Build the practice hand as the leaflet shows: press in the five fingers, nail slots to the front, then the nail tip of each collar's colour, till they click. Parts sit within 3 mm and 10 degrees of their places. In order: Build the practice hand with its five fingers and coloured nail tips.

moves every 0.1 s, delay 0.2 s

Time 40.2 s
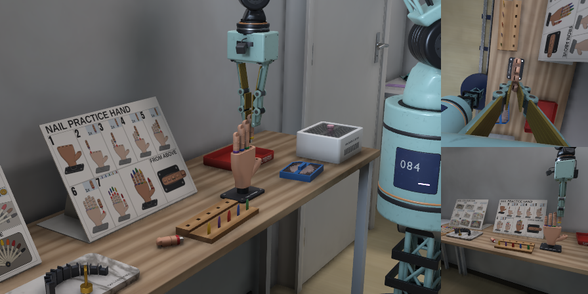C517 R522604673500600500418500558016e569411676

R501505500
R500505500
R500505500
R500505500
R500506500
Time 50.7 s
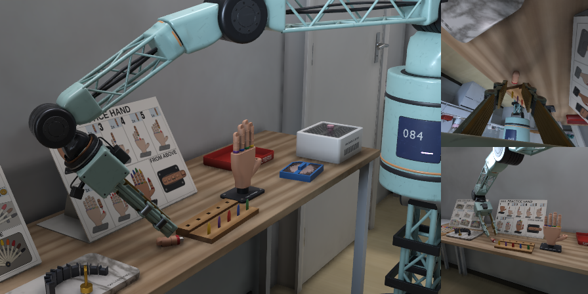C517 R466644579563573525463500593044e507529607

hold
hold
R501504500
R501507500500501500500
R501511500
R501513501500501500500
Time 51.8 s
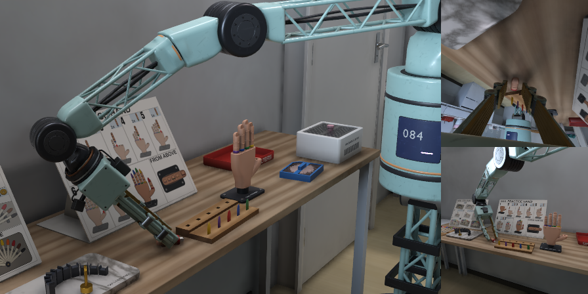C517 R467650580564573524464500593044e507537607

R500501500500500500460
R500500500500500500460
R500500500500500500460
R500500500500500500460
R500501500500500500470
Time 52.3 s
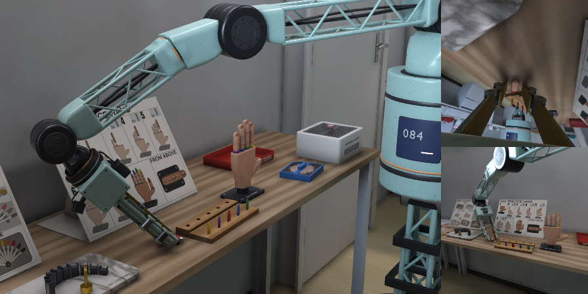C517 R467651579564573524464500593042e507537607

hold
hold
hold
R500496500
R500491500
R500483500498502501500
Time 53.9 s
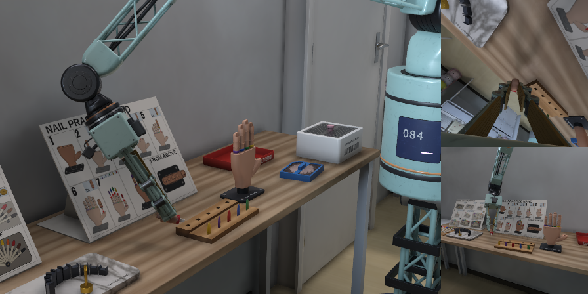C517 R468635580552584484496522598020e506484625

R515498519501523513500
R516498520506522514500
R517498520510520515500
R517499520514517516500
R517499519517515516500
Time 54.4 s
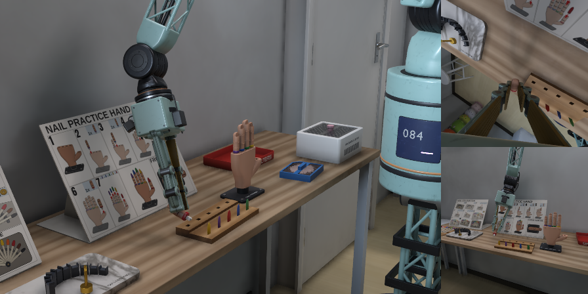C517 R476634589520591464531529590020e514454637

R514499514515511513500
R510500508512506509500
R509503507510504506500
R509503507509504506500
R508501506507504507500
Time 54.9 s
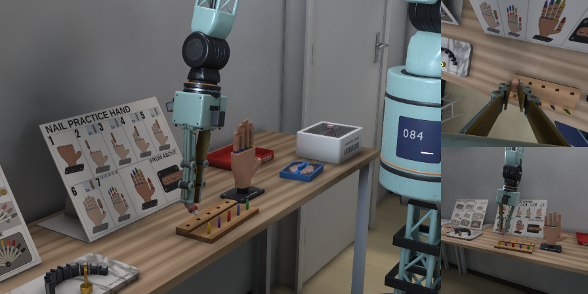C517 R482633599488598483547520586020e527439628

R510503508508504509500
R514504512512505514500
R514502514515506520500
R520503520520506521500
R516502519523504521500
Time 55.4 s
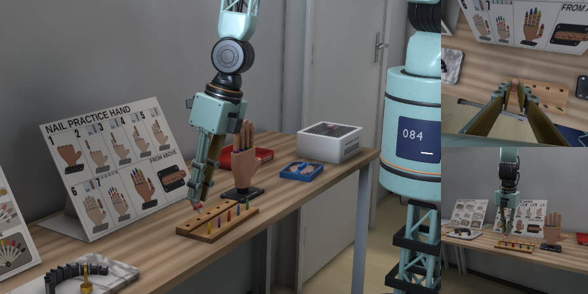C517 R487633603472596499552516584020e534437617

R515503516524503519500
R512505513523502517500
R509511507517501513500
R505515502511501509500
R502515499
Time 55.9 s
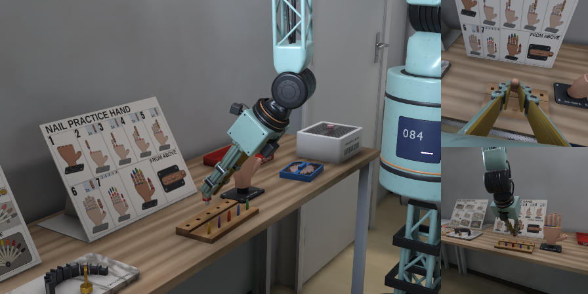C517 R495634614444577531552504585020e543451588

R500512497
R500507497500500500500
hold
hold
hold
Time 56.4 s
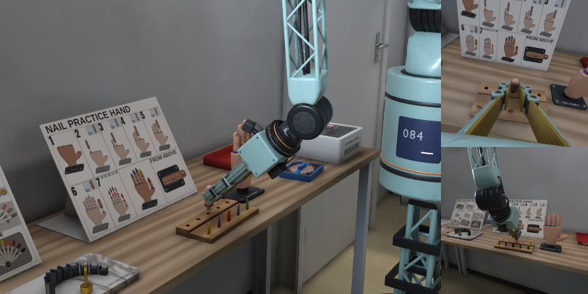C517 R497640615438568539553500585020e544464577

hold
R499501500
R499503500
R500505500
R500506500
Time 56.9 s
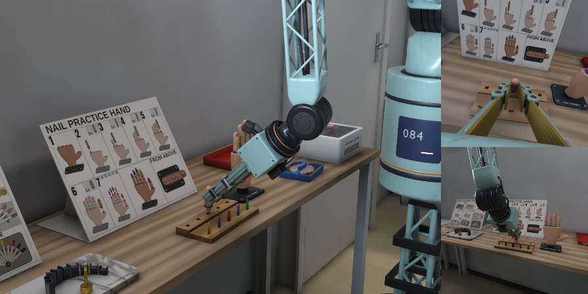C517 R497640615438569539553500585020e544464578

R500506500
R500506500
R500505499
R500505500
R500504500
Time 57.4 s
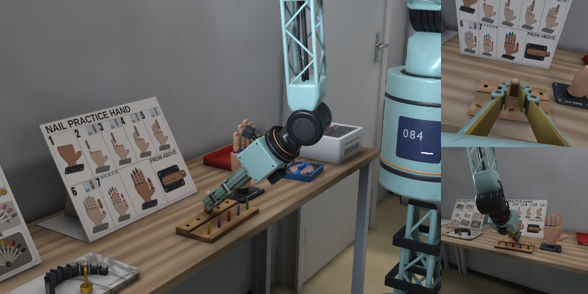C517 R497643615438568539553500585020e543467577

hold
hold
hold
hold
R500500500500500500511
hold
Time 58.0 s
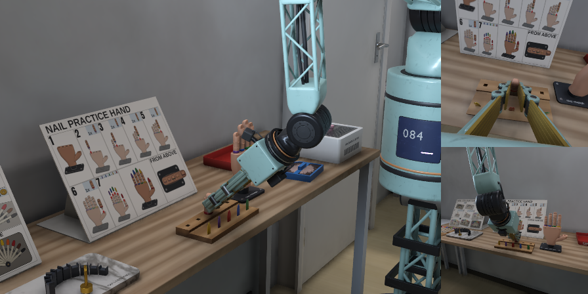C517 R497644615438569539553500585020e543469576

hold
hold
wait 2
R500496500
R500491500
R500484500
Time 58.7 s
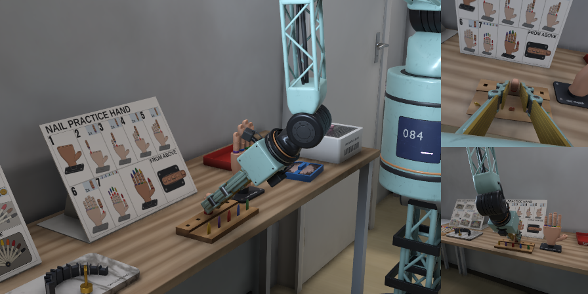C517 R497644615438569539553500585032e543469576

R500479500499500500500
R500478500495502500500
R500481501490504499507
R499487500483507499500
R500491500477510499500
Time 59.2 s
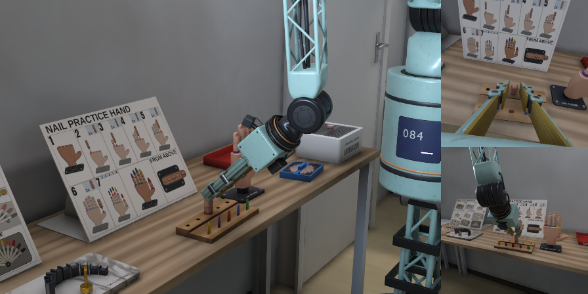C517 R497636615438570537554503584032e545459580

R500494500474512497500
R500494500474514495500
R500494500474515494500
R501494500475515493500
R500494500476515492500
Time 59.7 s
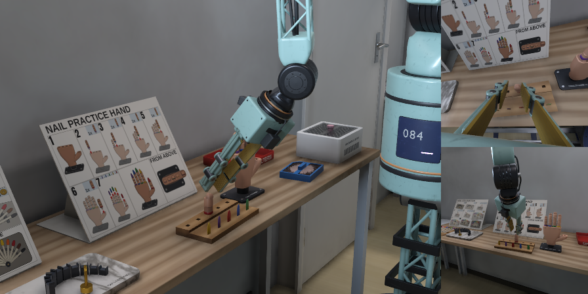C517 R496631614446582519569531565039e541443598

R500494500478515491500
R500494500480515490500
R500494500483515489500
R500494500485514489500
R499495500488516489500
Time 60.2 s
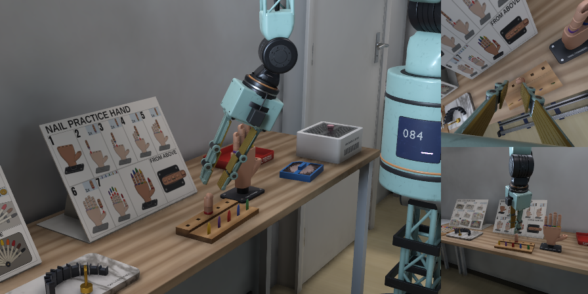C517 R497627614458591498588540526039e537432618

R498495501490518488500
R497498502494520486500
R494501505497522485500
R491504504499524485500
R491506504501524486500
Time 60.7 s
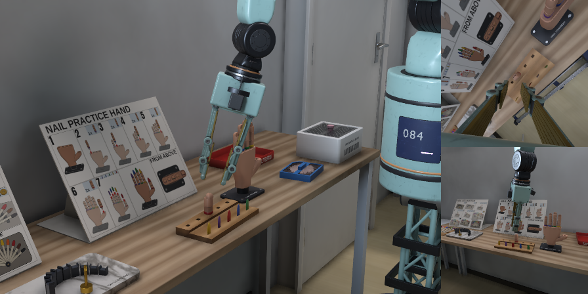C517 R496625615476597491597524489039e536427630

R492509503503521487500
R494511502503517490500
R495510502502511494500
R498508501501505498500
R500505500500502500500
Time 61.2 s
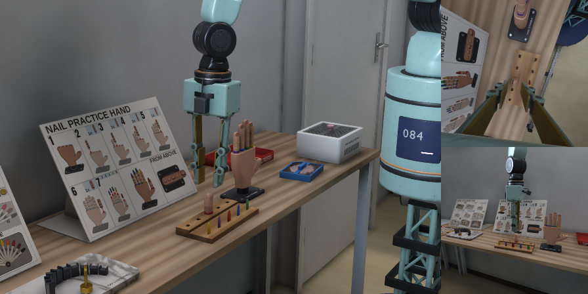C517 R492629617498600499587501451039e530432632

hold
hold
hold
hold
R500504500
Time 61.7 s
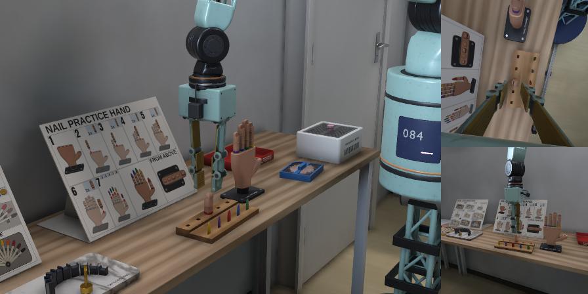C517 R492631617500600500585500447039e528435632

R500509500
R500516500
R500520500
R500521500
R500518500
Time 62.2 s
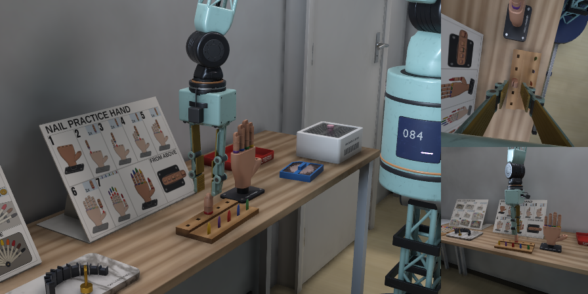C517 R492635617500600500585500447039e526438631

R500512500
R499506500
R500502500
hold
hold
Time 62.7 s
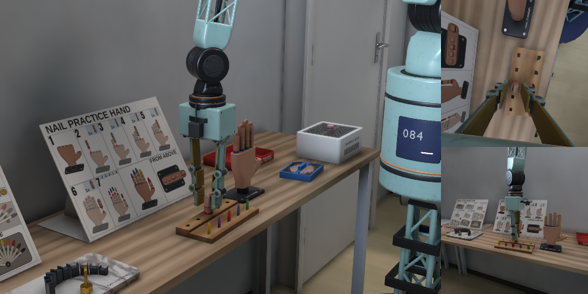C517 R492643617500600500585500447039e522445630

R500500500500500500462
hold
hold
hold
hold
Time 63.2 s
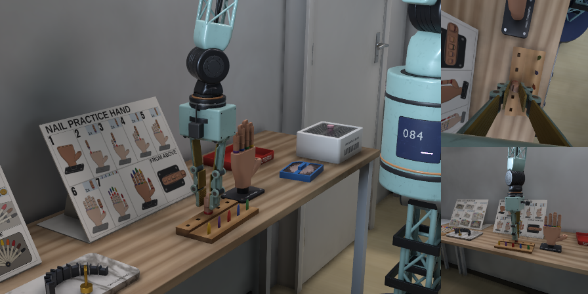C517 R492643617500600500585500447021e522445629

hold
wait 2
R500497500
R500492500
R500481500500499500500
R501471501501497500500
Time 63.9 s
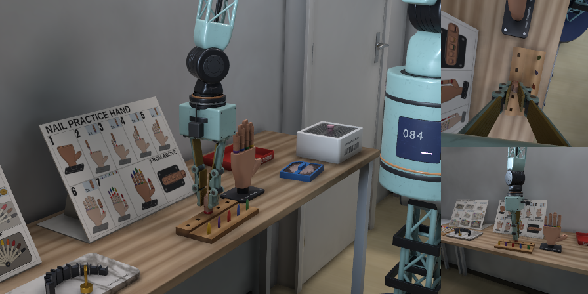C517 R492642617500600500585500447019e523445630

R504465506501491500500
R506465511500483499500
R509468517500474499500
R511471521501468499500
R512473523501465499500
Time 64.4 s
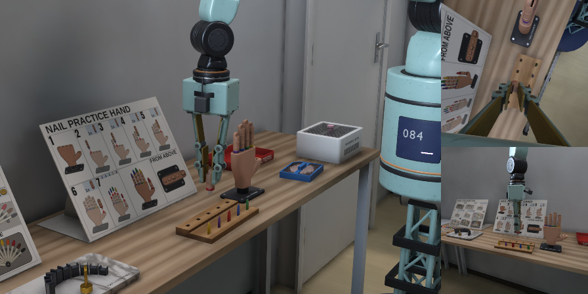C517 R494626620499600499593501464019e530431634

R512474523501465498500
R512474522501465498500
R513474522501465499500
R513473523501464499500
R512473523501464499500
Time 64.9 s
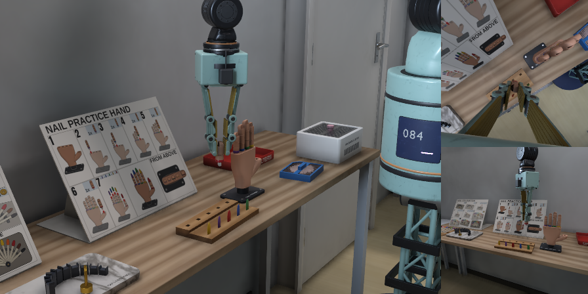C517 R500611632499600499596501529019e539417644

R513474523501464499500
R512474523501465499500
R513473524501465499500
R513474524502465499500
R515477526502464499500
